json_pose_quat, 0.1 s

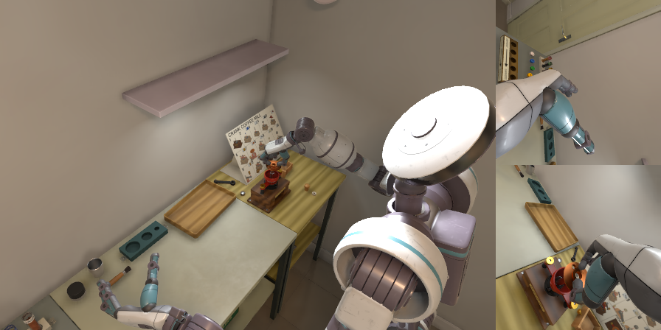R 668 -320 1009, 8 -13 -99, 87 49 0, 14, tips 25 33 134, 26 80 136, 8 55 79. L 541 543 1251, 88 -47 11, -47 -80 36, 119, tips 21 14 152, 30 -130 154, 6 -130 154. Base. Camera 38 754 2001, 46 -63 -63, -79 -62 4
{"right": {"position": [0.668, -0.320, 1.009], "rotation": [0.066, 0.503, 0.861, -0.037], "gripper": 0.014, "thumb": [0.025, 0.033, 0.134], "index": [0.026, 0.080, 0.136], "middle": [0.008, 0.055, 0.079]}, "left": {"position": [0.541, 0.543, 1.251], "rotation": [0.310, 0.667, -0.041, 0.677], "gripper": 0.119, "thumb": [0.021, 0.014, 0.152], "index": [0.030, -0.130, 0.154], "middle": [0.006, -0.130, 0.154]}, "base": [0.000, 0.000, 0.000]}

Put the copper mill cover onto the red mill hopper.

{"right": {"position": [0.670, -0.315, 1.008], "rotation": [0.057, 0.493, 0.867, -0.035], "gripper": 0.000, "thumb": [0.025, 0.042, 0.130], "index": [0.027, 0.071, 0.132]}, "left": {"position": [0.540, 0.543, 1.252], "rotation": [0.310, 0.666, -0.041, 0.677]}}
